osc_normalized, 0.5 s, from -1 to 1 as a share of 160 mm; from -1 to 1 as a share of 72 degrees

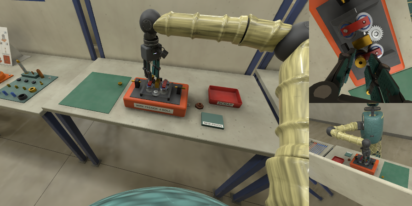R 726 -75 153, 0 -1 -100, -46 89 -1, 31. Base. Head -7 44. Camera 132 -11 530, 71 -9 -70, -13 -99 0

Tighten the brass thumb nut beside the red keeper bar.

[-0.004, 0.000, 0.001, 0.001, 0.000, 0.063, 0.74, 0.000, 0.000, 0.000, 0.000, 0.000]
